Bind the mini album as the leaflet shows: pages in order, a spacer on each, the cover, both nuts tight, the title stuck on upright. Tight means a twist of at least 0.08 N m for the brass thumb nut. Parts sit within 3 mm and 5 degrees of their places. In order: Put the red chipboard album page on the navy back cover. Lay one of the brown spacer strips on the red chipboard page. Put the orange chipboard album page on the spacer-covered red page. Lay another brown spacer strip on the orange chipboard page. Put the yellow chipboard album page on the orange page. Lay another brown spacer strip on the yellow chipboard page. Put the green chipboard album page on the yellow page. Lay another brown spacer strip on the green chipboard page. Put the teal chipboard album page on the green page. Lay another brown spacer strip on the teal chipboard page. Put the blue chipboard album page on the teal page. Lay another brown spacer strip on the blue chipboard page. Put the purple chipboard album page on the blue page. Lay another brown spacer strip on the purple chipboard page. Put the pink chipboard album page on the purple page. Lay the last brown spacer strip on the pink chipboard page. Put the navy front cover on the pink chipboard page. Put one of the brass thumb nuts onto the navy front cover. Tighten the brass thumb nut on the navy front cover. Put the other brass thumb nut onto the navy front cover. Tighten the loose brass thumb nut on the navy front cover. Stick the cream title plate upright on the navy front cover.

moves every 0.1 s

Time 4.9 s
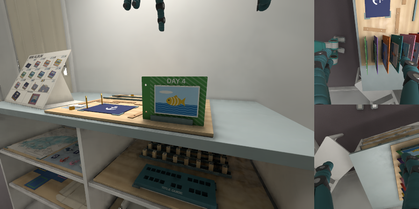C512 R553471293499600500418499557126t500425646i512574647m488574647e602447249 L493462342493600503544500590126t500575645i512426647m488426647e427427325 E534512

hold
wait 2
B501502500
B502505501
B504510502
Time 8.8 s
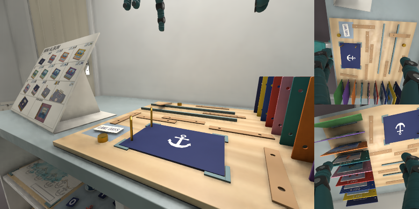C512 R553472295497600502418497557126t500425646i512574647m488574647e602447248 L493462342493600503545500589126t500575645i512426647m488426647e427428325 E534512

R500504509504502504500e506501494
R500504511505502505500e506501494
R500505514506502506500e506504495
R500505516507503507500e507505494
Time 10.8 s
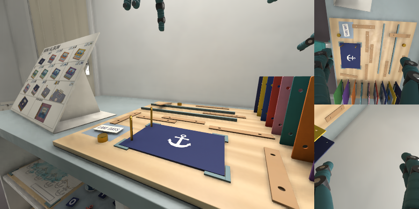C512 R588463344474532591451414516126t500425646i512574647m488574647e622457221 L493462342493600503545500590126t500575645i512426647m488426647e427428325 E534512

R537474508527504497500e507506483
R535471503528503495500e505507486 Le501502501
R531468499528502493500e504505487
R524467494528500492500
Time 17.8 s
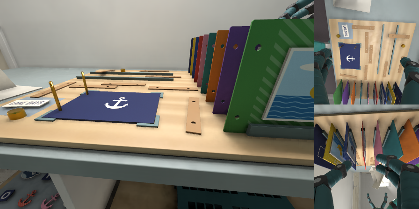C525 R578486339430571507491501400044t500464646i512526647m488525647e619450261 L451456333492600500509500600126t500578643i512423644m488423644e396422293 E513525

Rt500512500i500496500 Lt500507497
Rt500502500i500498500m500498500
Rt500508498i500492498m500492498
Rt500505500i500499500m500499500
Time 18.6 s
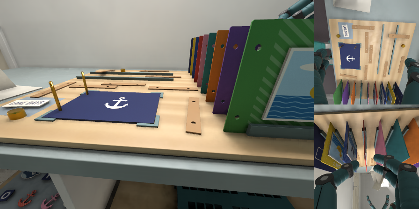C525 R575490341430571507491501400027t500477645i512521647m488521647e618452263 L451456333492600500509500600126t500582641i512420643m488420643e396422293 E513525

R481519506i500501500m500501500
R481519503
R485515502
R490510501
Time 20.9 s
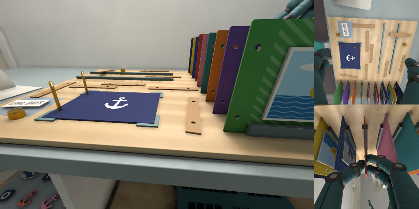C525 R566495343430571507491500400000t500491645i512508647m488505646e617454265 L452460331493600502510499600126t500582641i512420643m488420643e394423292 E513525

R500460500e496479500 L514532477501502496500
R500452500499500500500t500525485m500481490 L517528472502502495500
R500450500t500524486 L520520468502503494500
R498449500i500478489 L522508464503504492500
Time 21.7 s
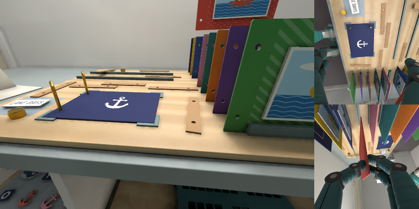C525 R561463341429570499490489401000t500492645i512507646m488505646e609440269 L467471307511599509517490598126t500582641i512420643m488420643e388426288 E513525

R473504491482501502500
R472505490482501503500 L500500500
R472505490482501503500
R472505490482501503500
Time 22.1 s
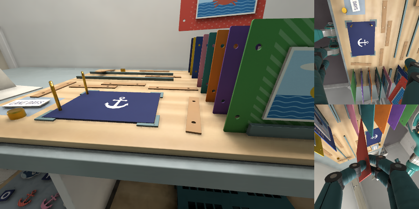C525 R549464336426565482490462408000t500492645i512507646m488504646e603442275 L468471306511599508517490598126t500582641i512420643m488420643e388426288 E513525

R472505490482501503500
R472505490482501502500e488505510
R473505490482501502500e488503509
R472505490482501503500
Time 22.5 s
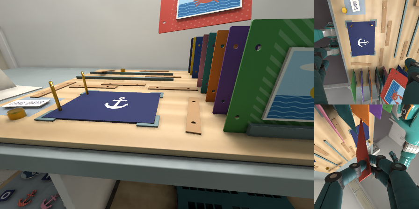C525 R537466331423555466490439422000t500492645i512507646m488504646e598444279 L468471307511599508517490598126t500582641i512420643m488420643e388426288 E513525

R472507490482501503500
R472509490482501503500
R472510490482501503500
R472511489482501503500
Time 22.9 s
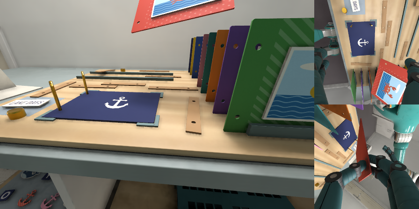C525 R525470327421541454492419441000t500492645i512507646m488504646e594449283 L468471307511599508517490598126t500582641i512420643m488420643e388426288 E513525

R473511489482501503500
R473511489482501503500
R472511489482501503500
R472511489482501502500
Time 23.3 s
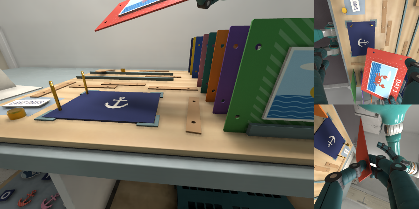C525 R513474322419524446495406466000t500492645i512507646m488504646e591456286 L468471307511599508517490598126t500582641i512420643m488420643e388426288 E513525

R472511490482501502500
R472511489482501503500
R474511489483501503500
R480508492487501502500
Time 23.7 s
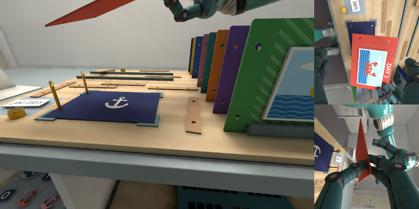C525 R501478317418506443499400492000t500492645i512507646m488504646e587464288 L468471307511599508517490598126t500582641i512420643m488420643e388426288 E513525

R487505495491500501500
R494503497496500501500
R498501499t500523486i500478488m500482491
hold
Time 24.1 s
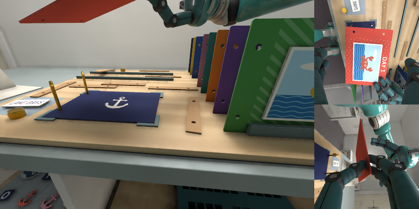C525 R497480316418500443500400500000t500492645i512507646m488504646e586467288 L468471307511599508517490598126t500582641i512420643m488420643e388426288 E513525

hold
L501505501500500498500
L501511502500501495500
L501520503501502492500
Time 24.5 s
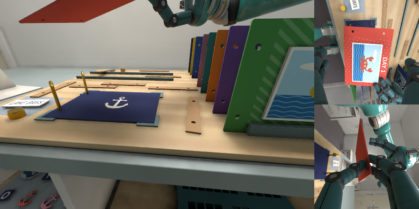C525 R497480316418500443500400500000t500492645i512507646m488504646e586467288 L468473307515599508518489598126t500582641i512420643m488420643e386428288 E513525

L501527503501502490500
L503528503500502491500
L504524503500501494500
L504518502
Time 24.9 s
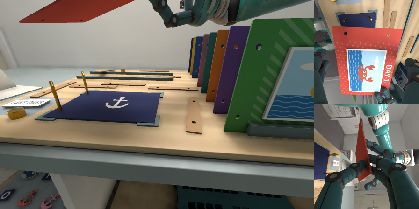C525 R497480316418500443500400500000t500492645i512507646m488504646e586467288 L470485308527596508519487597126t500582641i512420643m488420643e381434285 E513525

L503511501
L501505500
hold
L500500500
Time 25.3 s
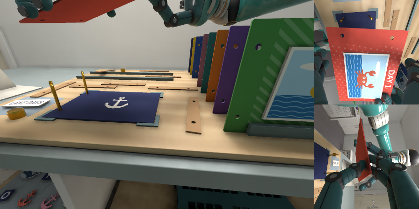C525 R497480316418500443500400500000t500492645i512507646m488504646e586467288 L470488309527596508519487597126t500582641i512420643m488420643e381434286 E513525

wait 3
Lt500492504i500503502m500503502
hold
Li500504502m500504502
Lt500498501i500504502m500504502
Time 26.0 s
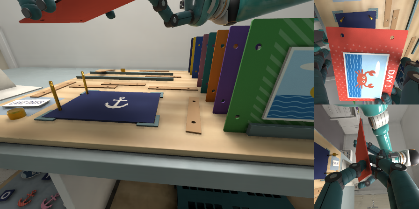C525 R497480316418500443500400500000t500492645i512507646m488504646e586467288 L471488309527596508519487597126t500575645i512422644m488422644e381434286 E513525

Li500504502m500504502
Li500503502m500503502
Lt500498500i500504501m500504501
Rt500523487i500477487 Lt500497500i500506500m500506500
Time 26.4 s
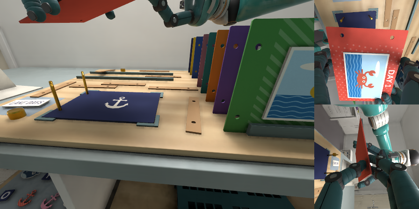C525 R497480316418500443500400500000t500492645i512507646m488504646e586467288 L471488309527596508519487597126t500574645i512427646m488427646e381434286 E513525

Lt500495500
Lt500495500i500505500m500502500
Lt500497501i500502501m500502501
Lt500493503i500506503m500507503
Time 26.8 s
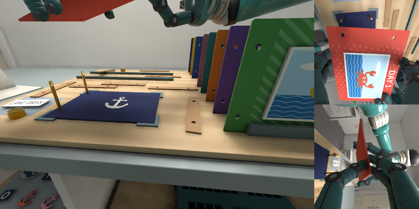C525 R497480316418500443500400500000t500492645i512507646m488504646e586467288 L471488308527596508519487597124t500571645i512430646m488430646e381434286 E513525

Lt500489504i500510503m500511503
Li500510503m500510503
Lt500488503i500511502m500510502
Li500510502
Lt500487503
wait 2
Rt500512494i500488494m500491496
Rt500499500i500499500m500499500
Rt500499500i500501500m500501500
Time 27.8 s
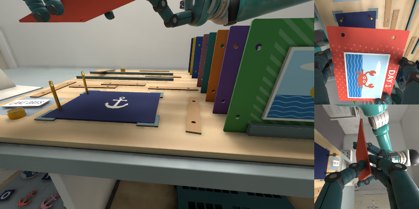C525 R497480316418500443500400500000t500491645i512507647m488505646e586467288 L470488308527596508519486597122t500570646i512431646m488431646e381434286 E513525

Rt500498500i500503500m500503500
Rt500497500i500504500m500504500
Rt500492500i500508500m500510500
Rt500487500i500512500m500514500
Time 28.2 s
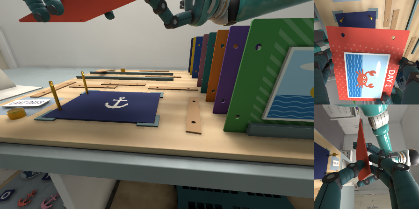C525 R497480316418500443500400500007t500487645i512512647m488510646e586467288 L470488309527596508519486597122t500570646i512431646m488431646e381434286 E513525

Rt500490500m500512500
Rt500495500
hold
hold
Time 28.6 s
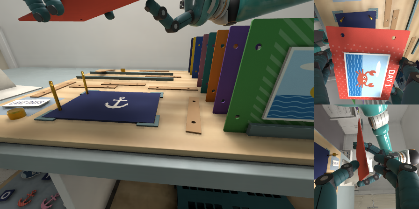C525 R497480316418500443500400500027t500477645i512522647m488522646e586467288 L471488309527596508519487597122t500570646i512431646m488431646e381434286 E513525

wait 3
R503499503
R509497507
R518494511
R526491515502500499500 L500502500
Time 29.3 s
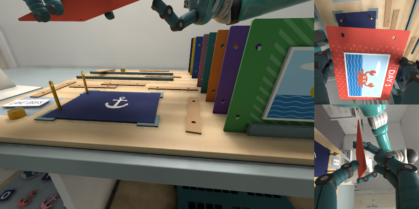C525 R501478318418500443500400500027t500477645i512522647m488522646e586467288 L471488309527596508519487597122t500570646i512431646m488431646e381434286 E513525

R528491515506500499500 L502510499499498504500
R525492510511499499500 L504522498497496508500
R523494505515499498500 L506532497495495512500e526495526
R522495503517499497500 L506539496495494515500
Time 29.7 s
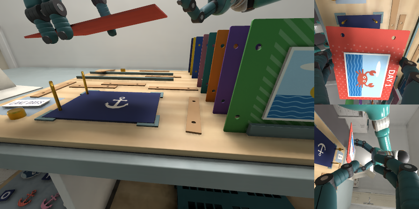C525 R512475323418510444498401485027t500477645i512522647m488522646e588462287 L472497308517599505515493599122t500571646i512431646m488431646e388434293 E513525

R522495502517499497500 L506536496496495514500
R522496502517499498500e512481492 L505528497496496510500
R518496501515499498500e510484494 L503516498498497506500
R513496501511499498500 L501507499
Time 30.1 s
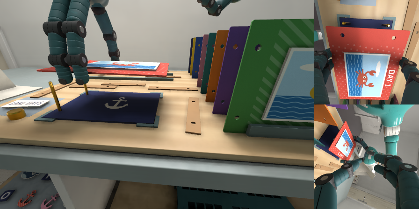C525 R521474324419527448495408461027t500477645i512522647m488522646e593455284 L473509306500600500509500600122t500571646i512431646m488431646e399435303 E513525

R508498500507499499500
hold
R501500500
hold
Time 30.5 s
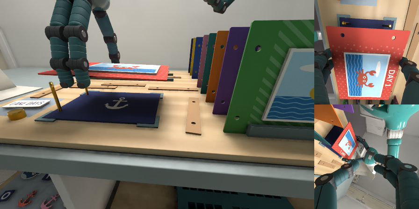C525 R524474324420531449494411455027t500477645i512522647m488522646e594454283 L473509306500600500509500600122t500571646i512431646m488431646e400435303 E513525

hold
L495501500500500499500
L490504499500500498500
L489505499500500497500
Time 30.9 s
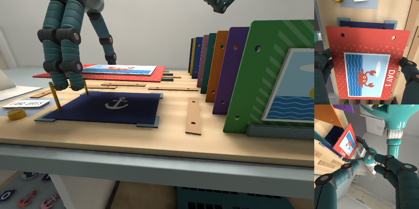C525 R524474324420531449494411455027t500477645i512522647m488522646e594454284 L471511306502600500509499600122t500571646i512431646m488431646e397436301 E513525

L491503499
L495503500500500499500
L499504500t500489503i500511503m500511503
L500504500
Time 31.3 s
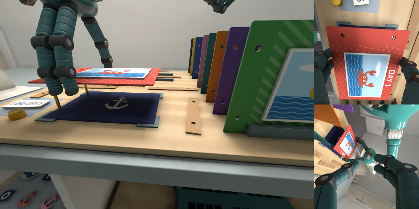C525 R524474324420531449494411455027t500477645i512522647m488522646e594454284 L469512306504600500509499600122t500571646i512432646m488432647e393437299 E513525

L500506500
L500509500
L500513500
L500514500
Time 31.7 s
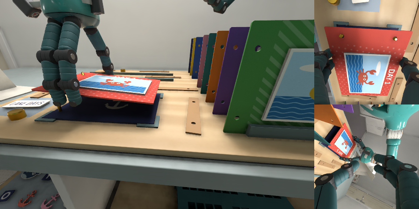C525 R524474324420531449494411455027t500477645i512522647m488522646e594454284 L469517306504600500509499600122t500571646i512432647m488432647e394438300 E513525

L500515500
L500515500
L500513500
L500508500e501499501
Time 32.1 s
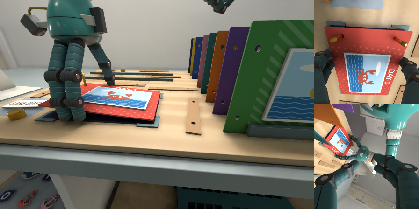C525 R523474324420531449494411455027t500477645i512522647m488522646e594454284 L469522306504600500509499600122t500571646i512432647m488432647e395441302 E513525

hold
hold
hold
Lt500491502i500507502m500507502
Lt500497501i500502501m500502501
